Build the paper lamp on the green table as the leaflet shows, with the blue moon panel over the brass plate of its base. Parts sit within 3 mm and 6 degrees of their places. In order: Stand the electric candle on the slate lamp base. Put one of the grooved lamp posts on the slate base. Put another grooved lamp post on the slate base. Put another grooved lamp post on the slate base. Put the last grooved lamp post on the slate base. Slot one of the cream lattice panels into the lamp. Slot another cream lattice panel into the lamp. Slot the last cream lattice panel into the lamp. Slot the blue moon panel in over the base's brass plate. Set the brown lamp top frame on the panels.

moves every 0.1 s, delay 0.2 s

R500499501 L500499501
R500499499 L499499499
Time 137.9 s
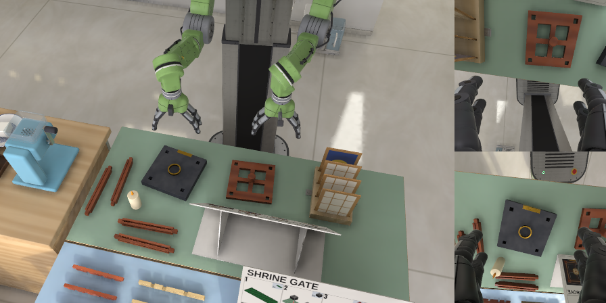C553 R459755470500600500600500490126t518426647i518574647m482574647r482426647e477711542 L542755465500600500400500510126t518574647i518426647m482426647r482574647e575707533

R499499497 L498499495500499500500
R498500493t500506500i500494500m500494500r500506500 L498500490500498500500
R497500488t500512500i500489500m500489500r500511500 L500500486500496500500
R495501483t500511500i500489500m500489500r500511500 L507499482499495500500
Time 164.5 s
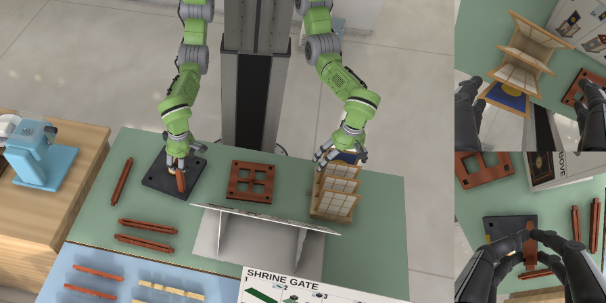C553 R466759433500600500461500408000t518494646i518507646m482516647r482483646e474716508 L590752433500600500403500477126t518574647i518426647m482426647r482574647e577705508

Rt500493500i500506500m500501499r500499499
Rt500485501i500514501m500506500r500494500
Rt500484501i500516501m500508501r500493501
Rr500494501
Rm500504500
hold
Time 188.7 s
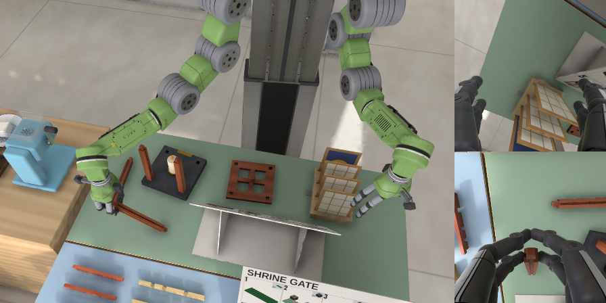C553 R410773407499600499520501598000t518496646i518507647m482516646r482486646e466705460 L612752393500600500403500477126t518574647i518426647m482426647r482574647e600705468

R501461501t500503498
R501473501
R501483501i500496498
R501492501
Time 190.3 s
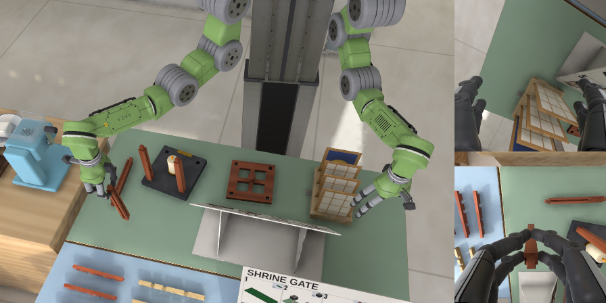C553 R410753407500600500520500598000t518495646i518508646m482517647r482485647e466698460 L612752393500600500403500477126t518574647i518426647m482426647r482574647e600705468

hold
Rt500502498
hold
L501500500
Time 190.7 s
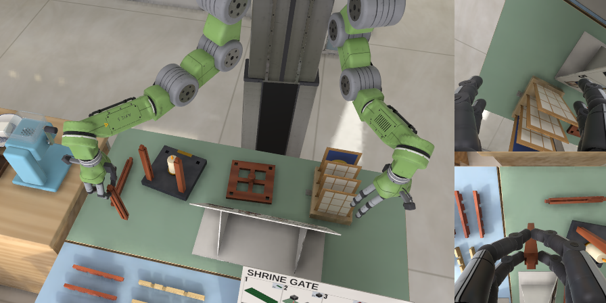C553 R410753407500600500520500598000t518495646i518508646m482517647r482485647e466698460 L612752393500600500403500477126t518574647i518426647m482426647r482574647e600705468

R503497501 L501500497
R507496501500501500500 L502499494
R511495501 L502499492
R513494502500502500500 L502500493
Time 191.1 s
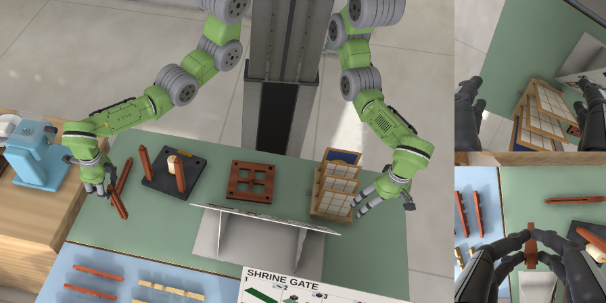C553 R410752407500600500520500598000t518495646i518508646m482517647r482485647e466698460 L612752392500600500403500477126t518574647i518426647m482426647r482574647e600705467

R515493502 L501500496
R515493502501502500500 L500500501
R515494502 L498499507
R514494503500501499500 L497499511
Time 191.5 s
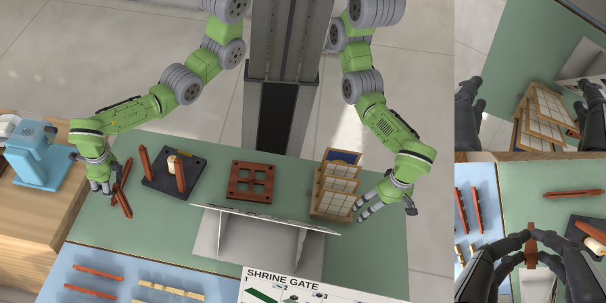C553 R416750407499600500522500598000t518495646i518508646m482517647r482485647e470699462 L613752389500600500403500477126t518574647i518426647m482426647r482574647e600704465

R511495502500501499500 L497500512
R507496502500501500500 L498500510
R504498501 L499500506
hold
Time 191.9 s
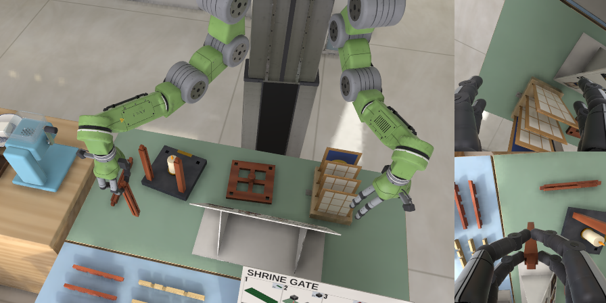C553 R421748408500600500524500597000t518495646i518508646m482517647r482485647e473699463 L611752393500600499403500477126t518574647i518426647m482426647r482574647e600705469

hold
R501499501
hold
B498499500
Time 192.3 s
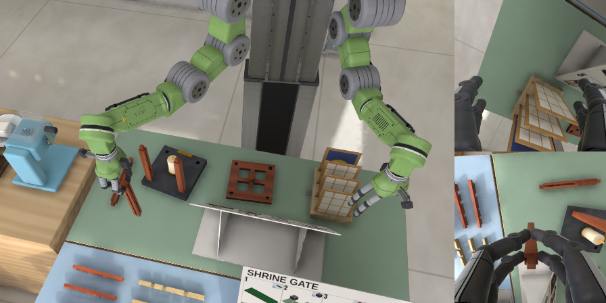C553 R422748408500600500524500597000t518495646i518508646m482517647r482485647e473699464 L611753394500600500403500477126t518574647i518426647m482426647r482574647e599705469

B490496500
L501499502 B479492500
B468488500
B458484500
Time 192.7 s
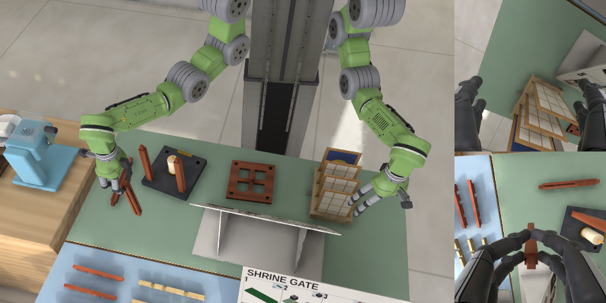C553 R421748409500600501524499597000t518495646i518508646m482517647r482485647e472699468 L611753396500600500403500477126t518574647i518426647m482426647r482574647e598705474

B450481500
B444478500
B442477500
B440476501
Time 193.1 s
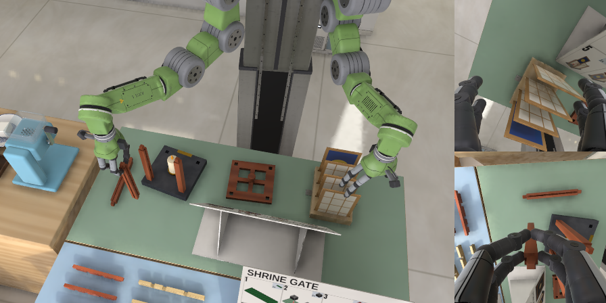C553 R417748427500600500525500597000t518495646i518508646m482517647r482485647e468699484 L606753414500600500403500477126t518574647i518426647m482426647r482574647e594705490

B441477501
B444478500
B450481500
B456483500
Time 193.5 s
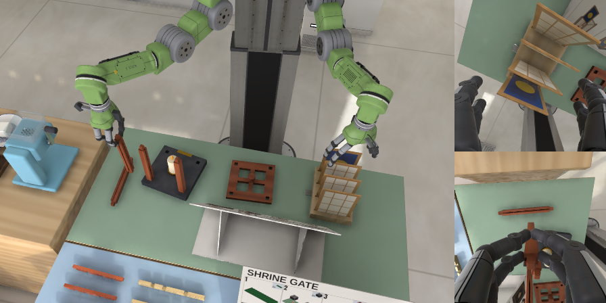C553 R408748457500600500524500597000t518495646i518508646m482517647r482485647e458699516 L597752444500600500403500477126t518574647i518426647m482426647r482574647e585705522

B465487500
B475491500
B487495500
hold
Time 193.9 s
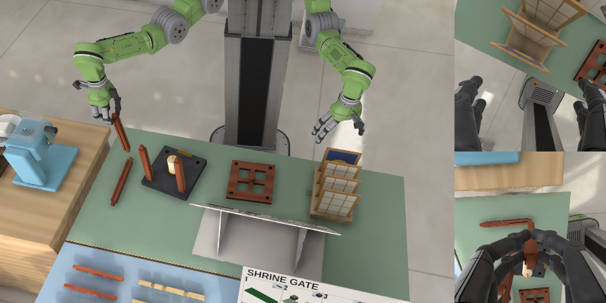C553 R403747475500600500524500597000t518495646i518508646m482517647r482485647e455699530 L592752462500600499403500477126t518574647i518426647m482426647r482574647e581705536

hold
hold
hold
hold
